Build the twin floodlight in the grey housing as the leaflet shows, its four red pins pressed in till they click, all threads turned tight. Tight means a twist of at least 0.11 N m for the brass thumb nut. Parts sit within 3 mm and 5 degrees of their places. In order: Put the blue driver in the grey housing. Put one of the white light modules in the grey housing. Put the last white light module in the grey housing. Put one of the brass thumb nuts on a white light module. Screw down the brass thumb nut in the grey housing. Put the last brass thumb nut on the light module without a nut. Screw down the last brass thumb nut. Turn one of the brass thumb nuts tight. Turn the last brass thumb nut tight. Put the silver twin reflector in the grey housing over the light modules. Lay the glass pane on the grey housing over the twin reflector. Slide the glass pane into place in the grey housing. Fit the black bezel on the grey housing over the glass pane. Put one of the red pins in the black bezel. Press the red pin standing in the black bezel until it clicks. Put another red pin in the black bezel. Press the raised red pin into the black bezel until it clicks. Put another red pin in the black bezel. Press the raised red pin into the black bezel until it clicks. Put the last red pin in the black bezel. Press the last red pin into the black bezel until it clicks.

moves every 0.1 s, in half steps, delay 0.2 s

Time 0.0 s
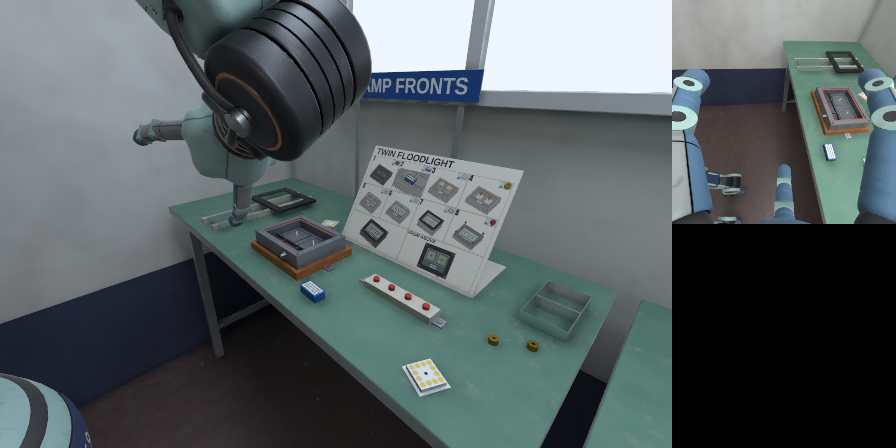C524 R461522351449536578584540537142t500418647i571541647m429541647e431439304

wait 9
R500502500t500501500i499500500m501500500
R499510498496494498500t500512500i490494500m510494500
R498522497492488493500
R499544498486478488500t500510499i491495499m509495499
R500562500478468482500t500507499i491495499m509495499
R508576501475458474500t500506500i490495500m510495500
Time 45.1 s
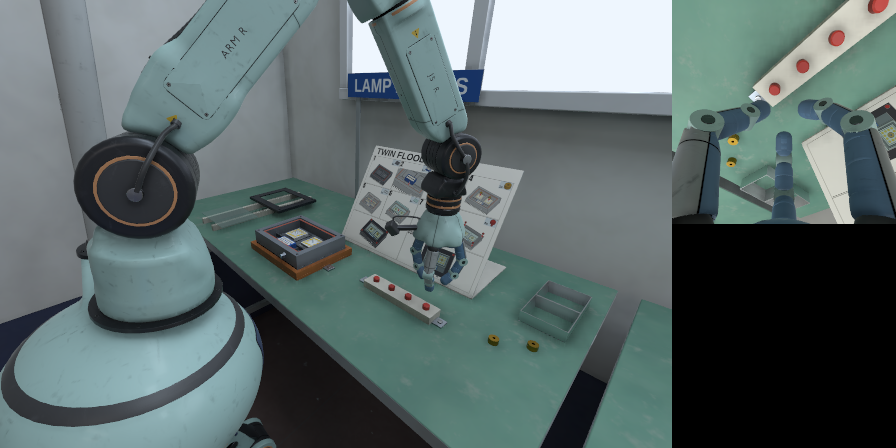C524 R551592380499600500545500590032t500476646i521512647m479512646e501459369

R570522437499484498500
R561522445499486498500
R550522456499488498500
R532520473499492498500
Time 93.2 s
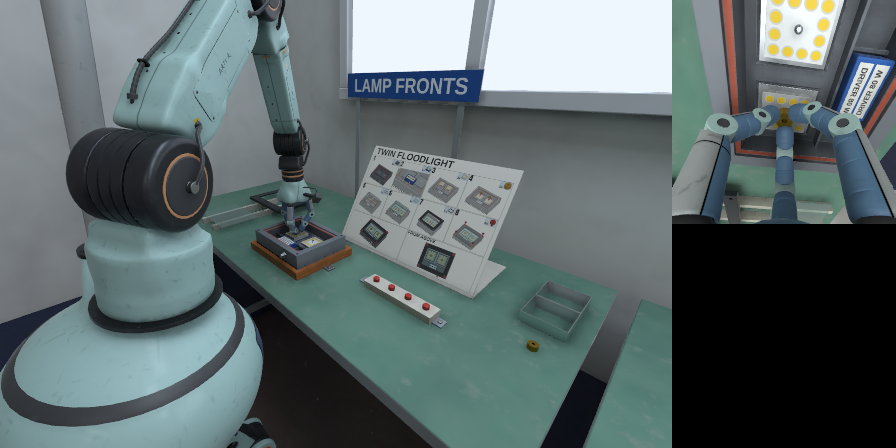C524 R470598460500600501401500487012t500487646i513506646m489508646e462463412

R500498500500606500500
R498500501501604502500
R498498501501606502500
R500500500500608503500
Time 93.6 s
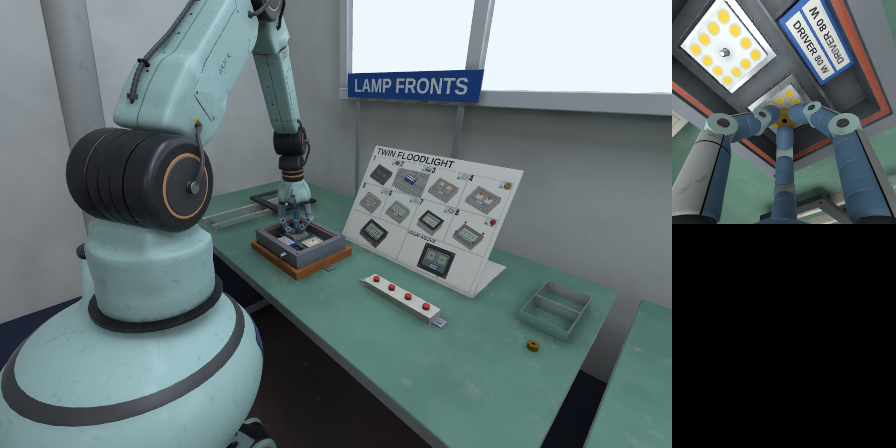C524 R470598460500600500421500561012t500487646i513506646m488508646e462463412

R500500500500606503500
R501498502501606502500m517487488
R501500502500604500500
R500500500500606503500
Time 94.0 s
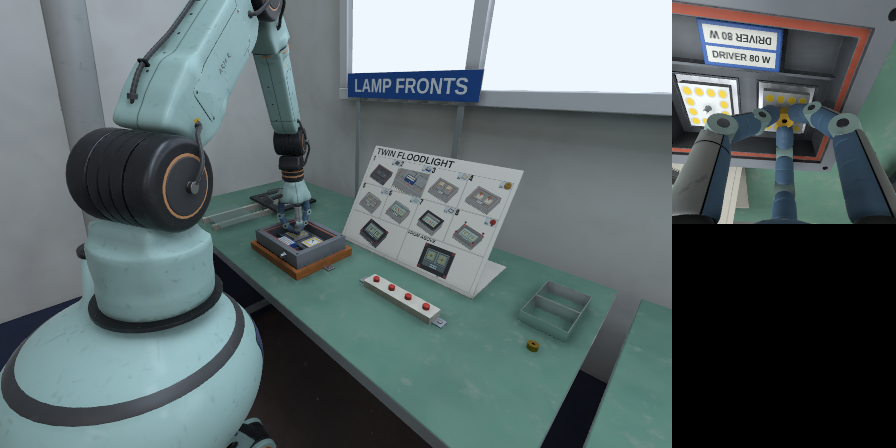C524 R470598460500600500488500599012t500487646i513506646m488508646e462463412

R500500500500606503500
R501500502501598502500
R501498502500562500500i478492487m516486488
hold
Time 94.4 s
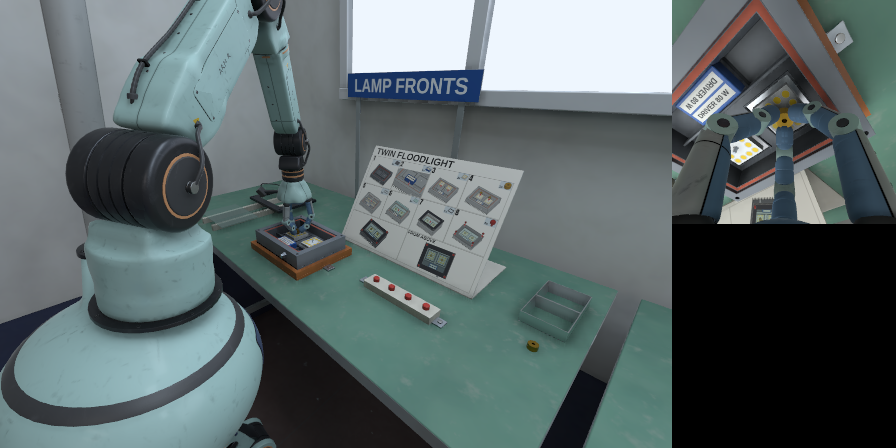C524 R470598460500600500554500584012t500487646i513506646m488508646e462463412

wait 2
Rt500508496i488496494m508492495
Rt500499500i499500500m501500500
Rt500498500i502501500m498501500
R500500500t500497500i503502500m496502500
Rt500494499i505505499m493503499
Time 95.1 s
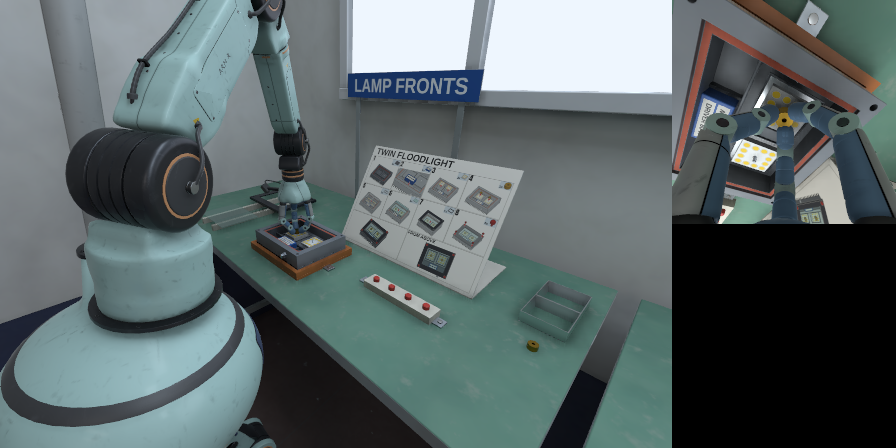C524 R470598460500600500575500566015t500484647i515506647m488509646e462463412

Rt500493499m494502500
Rt500496500
Ri501502500
Rm499500501
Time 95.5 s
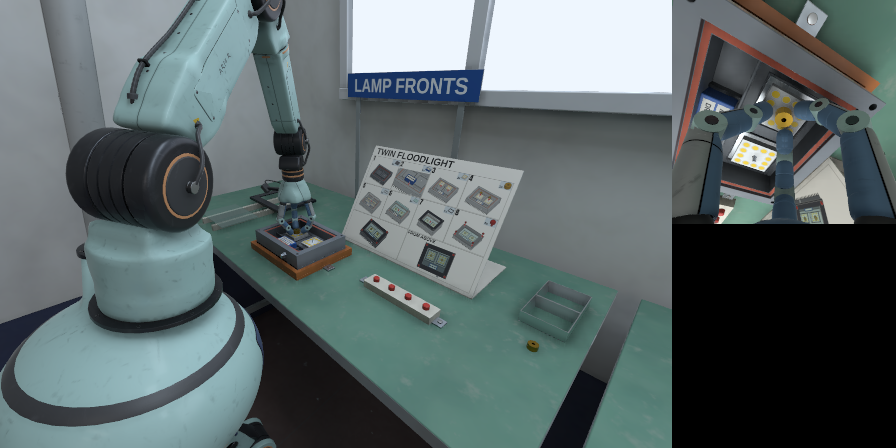C524 R470598460500600500575500566028t500478647i519511646m481511646e462463412

hold
R500500500500498500500
hold
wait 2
R498502501t500505500i497498501m505497500
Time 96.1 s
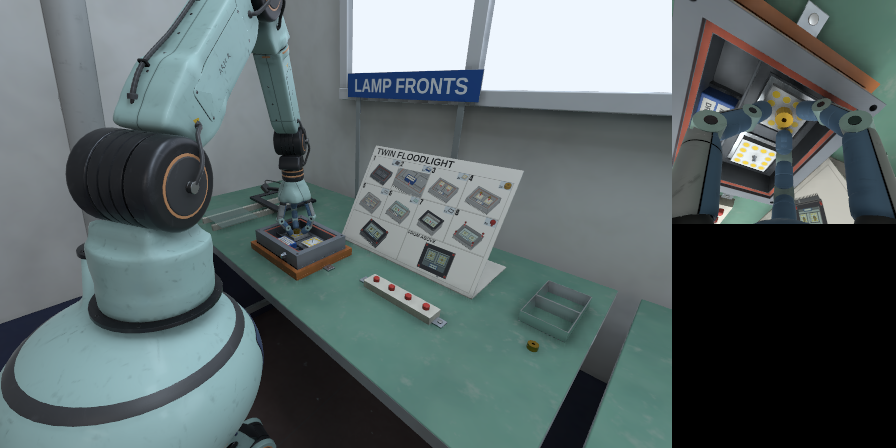C524 R470598460500600500574500567029t500478647i519511646m481511647e462463412

hold
Rt500505500i496498500m505497500
Rt500505500i495497500m505497500
Rt500505500i495497500m505497500
Rt500501500i495497500m501500500
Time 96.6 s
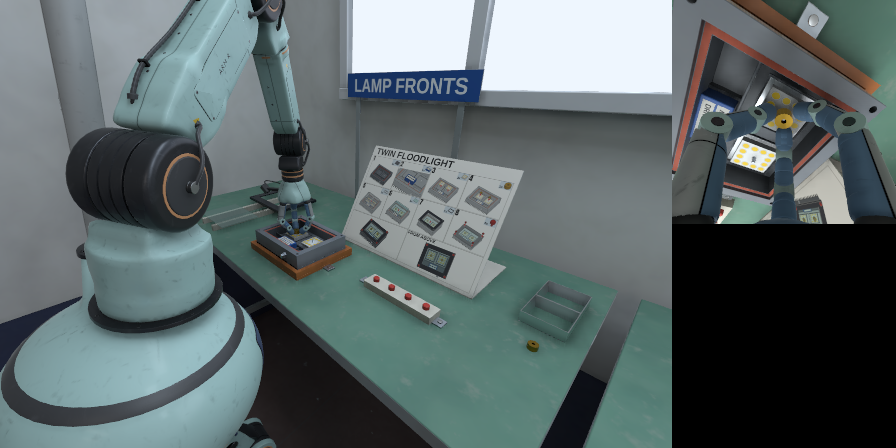C524 R470598460500600500574500567019t500483647i516509647m485508647e462463412

Rt500502499i498499499m502499499
Rt500513493i485491490m516490490
Rt500524486i473485479m529483479
Ri473485480m528483479
Ri474486481
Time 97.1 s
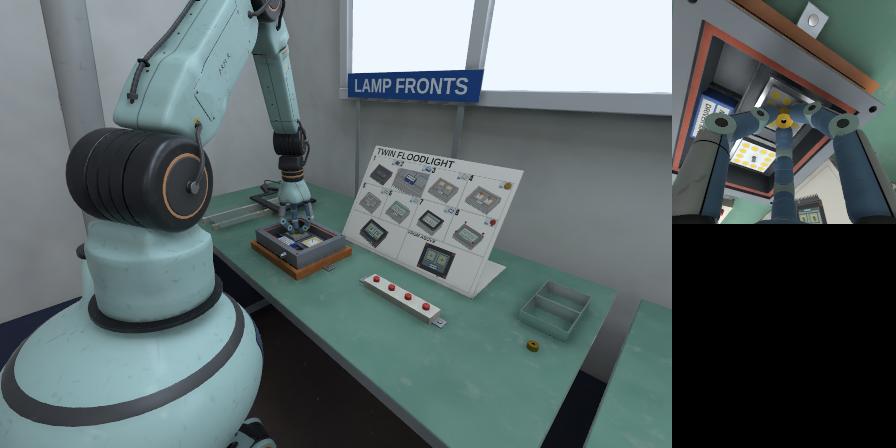C524 R470598460500600500574500567013t500485647i512507647m487508647e462463412

hold
R500498500500502500500
R500498500500512500500
R500498500500520500500
R500498500500524500500t500523486i472486479m528482478
R500498500501526502500t500526484i468485475m530479474
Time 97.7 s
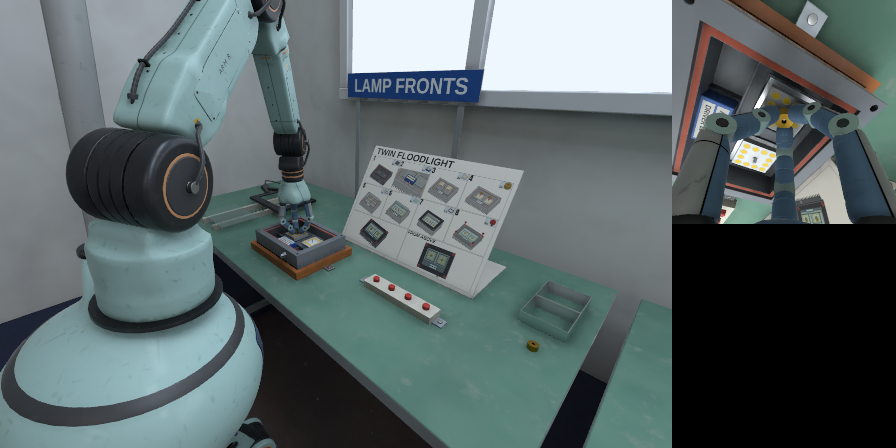C524 R470598460500600500578500563011t500487646i512506646m489508646e462463412

R500498500501526502500t500528481i465484471m532477470
R500498500500526500500t500524486i470488479m527479477
R500498500500526500500t500523486i471489480m526478478
R500498500500526500500t500521488i472491482m523478480
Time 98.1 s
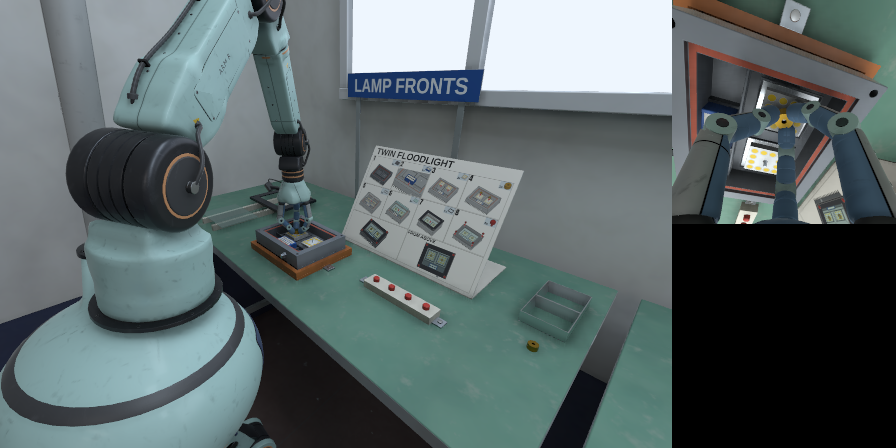C524 R470598460500600501588500547011t500487646i512504646m490510646e462463412

R500498500500526500500t500523487i470491480m524476478
R500498500500524500500t500525484i467490476m527474474
R500498500500526500500t500528481i464489472m529472469
R500498500500526500500t500529480i462489470m531471467
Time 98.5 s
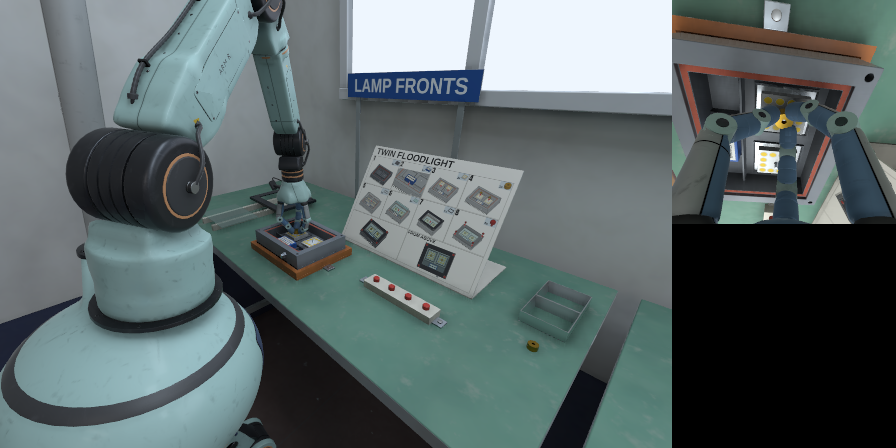C524 R470598460500600500596500529011t500487646i513502646m491511646e462463412

R501498502501526502500i461491470m531471467
R501498502501526502500m530470467
R501498502500526500500
R501498502500524500500i460494471m529469467
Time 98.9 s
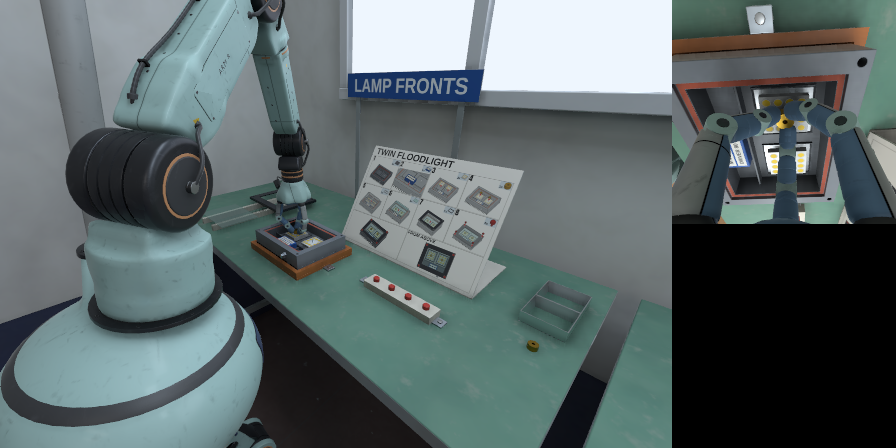C524 R470598460500600500599500510011t500488646i514501645m491510646e462463412

R501498502500516500500
Rt501528481i460496471m528467467
Rt501528481i462498472
Rt501524486i467503480m523467474
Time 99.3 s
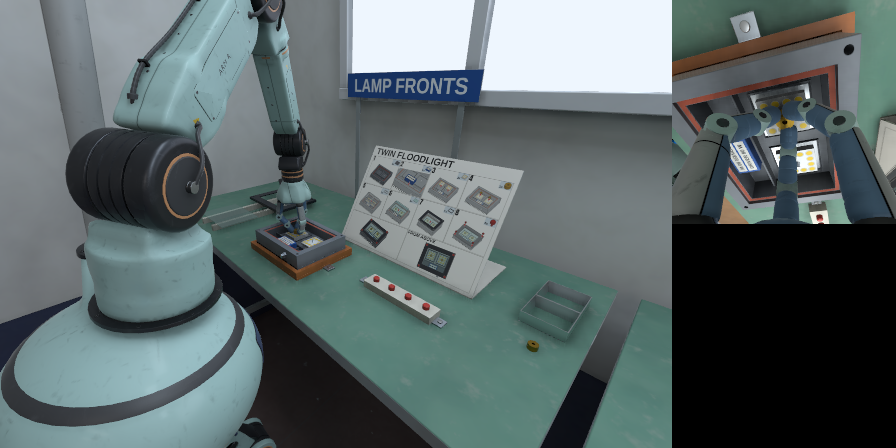C524 R470598461500600500600500496010t500488645i512499645m490511646e462464413

Rt501517491i475502487m520475482
Rt500506497i493500497m507492496
Rt500499500i502499500m501501500
Rt500498499i503500499m499502499
Rt500496499i504502499m496502499
Rt500494500i505507501m494500500
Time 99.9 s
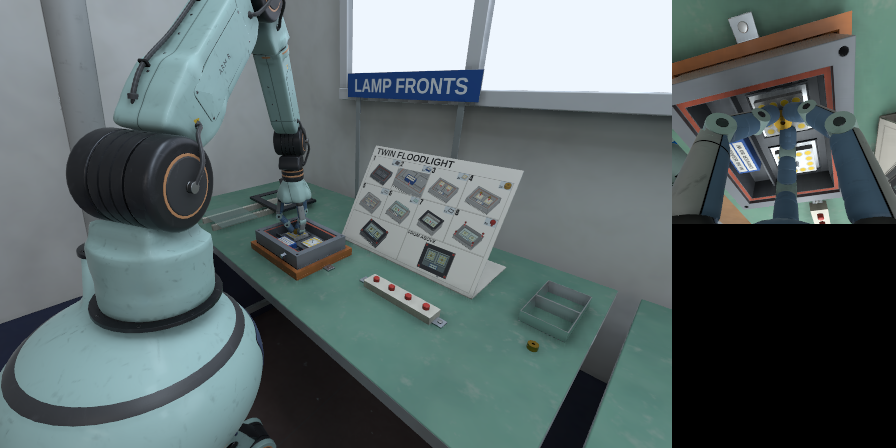C524 R470598461500600500600500496014t500485646i513500645m489513647e462463412

Rt500494501i505509502m494498500
Rt500497501i503507502
R500498500i501504501
R500488500
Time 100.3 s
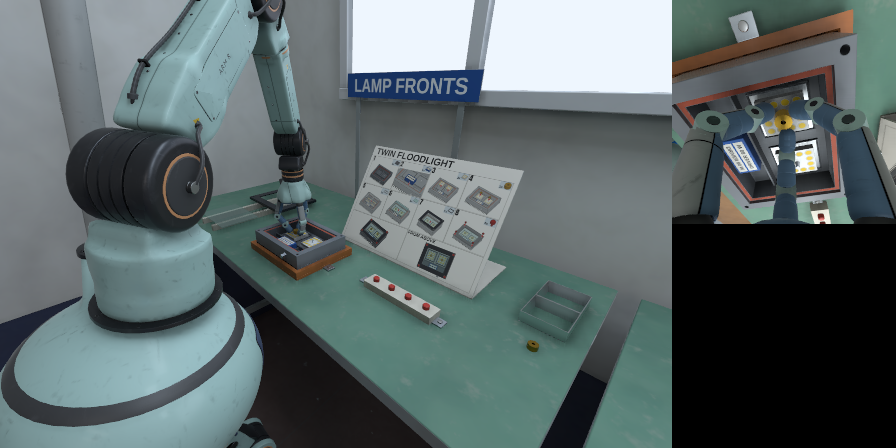C524 R470598460500600500600500496024t500480646i518506645m484513647e462463412

R502474499t500497500i502503500m497501500
R508464494500498500500
R519460482500496500500
R542468462500494500500m499500500
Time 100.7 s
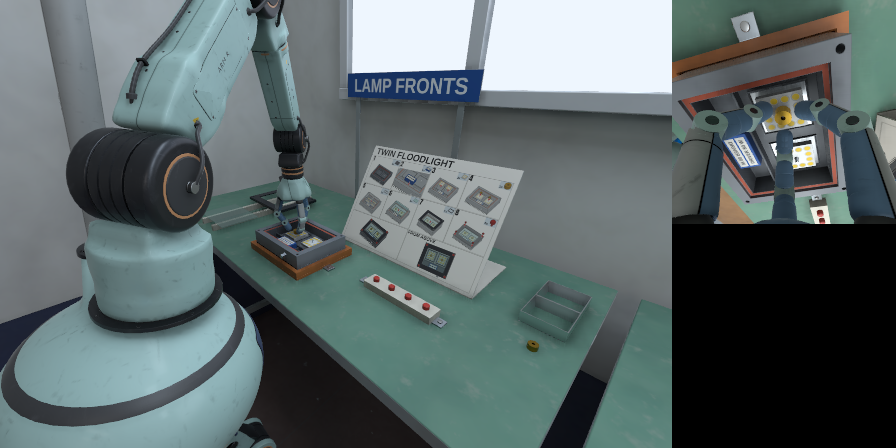C524 R470594460500600500600500496029t500477647i519511646m481512646e461460409

R565480444500492500500
R579490433500492500500
R583494428499492498500
R583498428499492498500
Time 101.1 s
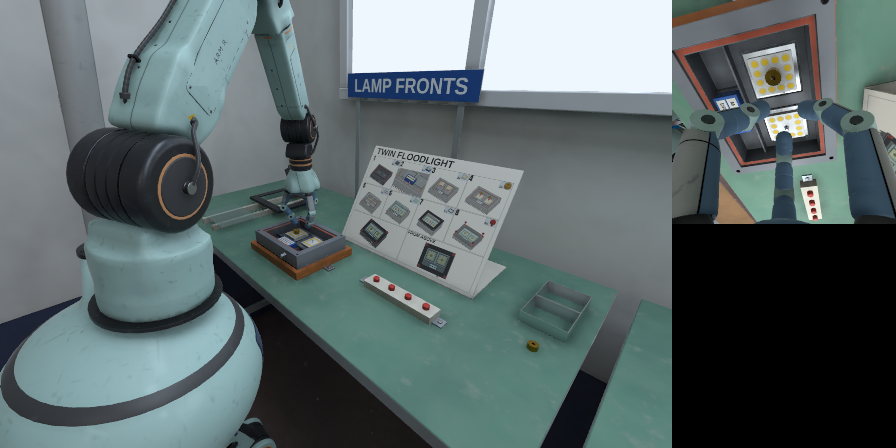C524 R481588451500600501600500501032t500476647i520512646m479512646e467455401

R585498426499494498500
R585500426499494498500
R586502425499494498500
R585502426499494498500
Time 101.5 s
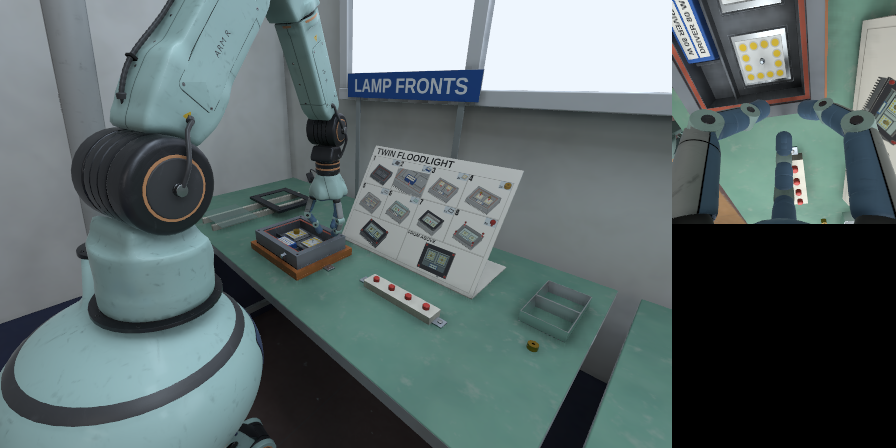C524 R496588437500600501600500506032t500476647i521512646m479512646e473453394

R586504428499494498500
R584504429499494498500
R583506428499494498500
R586506425499494498500
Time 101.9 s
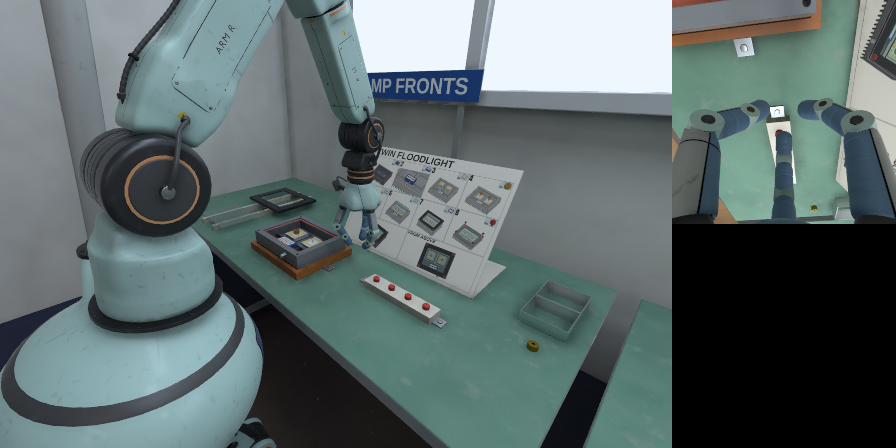C524 R515588420500600501599500511032t500476647i521512646m479512646e481453387

R585506426499492498500
R585508426499492498500
R583508428499490498500
R583510428499490498500
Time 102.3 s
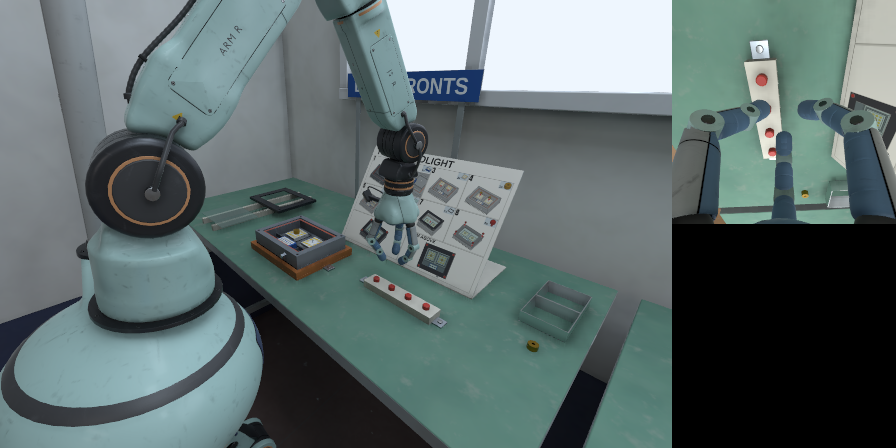C524 R535590402500600501599500517032t500476647i521512646m479512646e493456378

R583510428499488498500
R585512426499488498500
R583512428499486498500
R583514428499486498500
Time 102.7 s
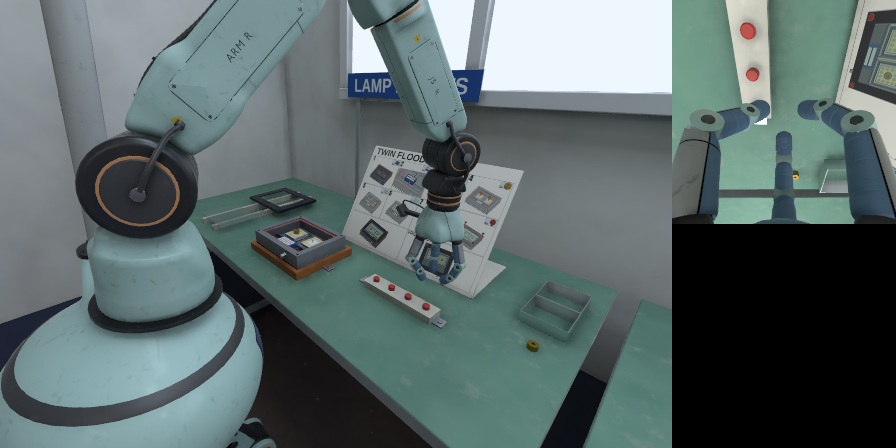C524 R553592386499600501597500525032t500476647i521512646m479512646e503462370

R584516429499484498500
R583518430499484498500
R578518431499484498500
R566520441499484498500
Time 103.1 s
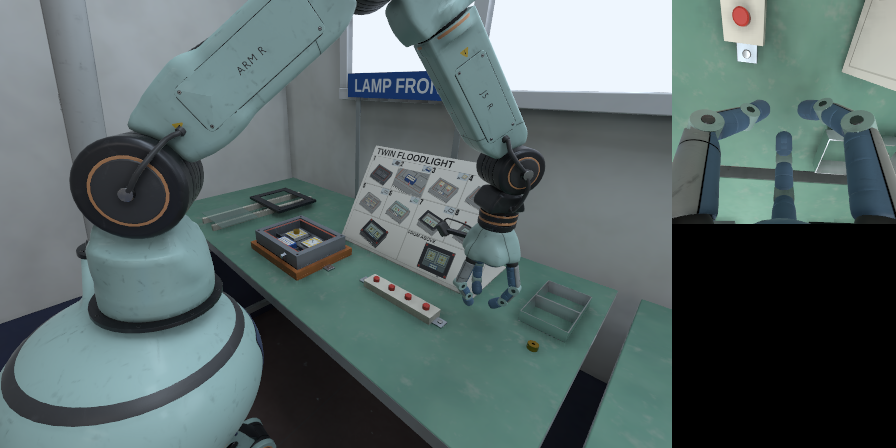C524 R571595370499600501593500536032t500476647i521512646m479512646e513471363

R553520454499488498500
R535518470499492498500
R519516482499494498500
R508510494
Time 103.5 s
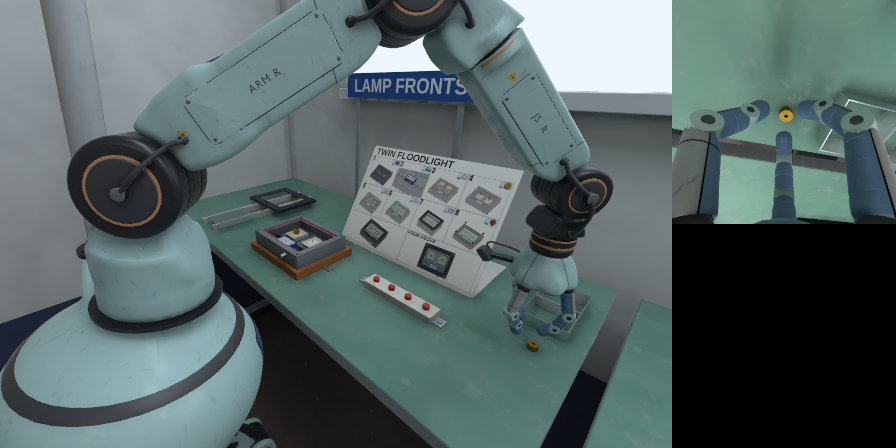C524 R584599359499600501589500545032t500476647i521512646m479512646e519478358

hold
hold
hold
R501510504
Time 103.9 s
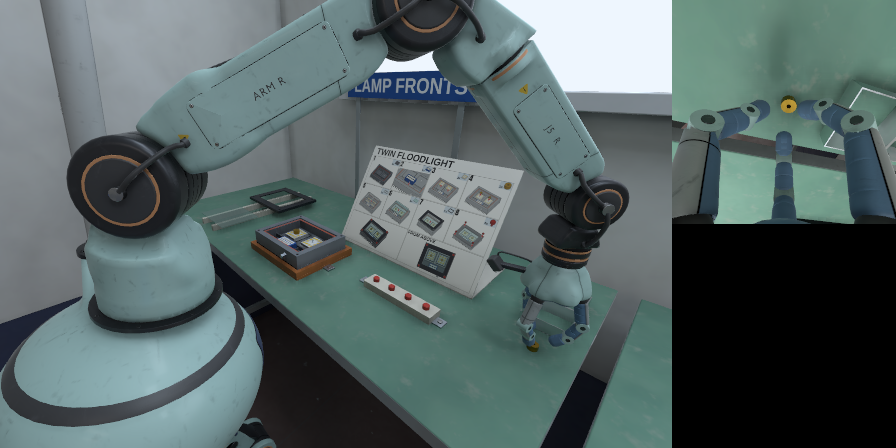C524 R586601357500600501588500547032t500476647i521512646m479512646e521481357

R501520507
R501526507
R499528506
R501524504499500498500
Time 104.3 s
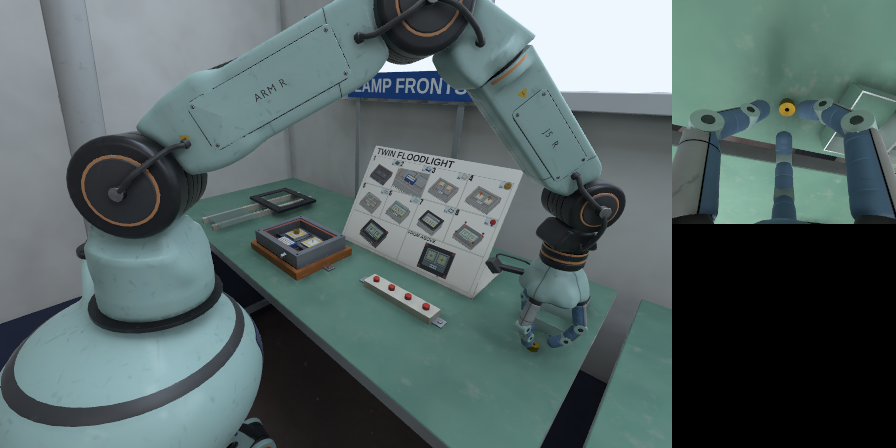C524 R587604358500600500588500547032t500476647i521512646m479512646e522483357

R501516502
R500508500
hold
hold
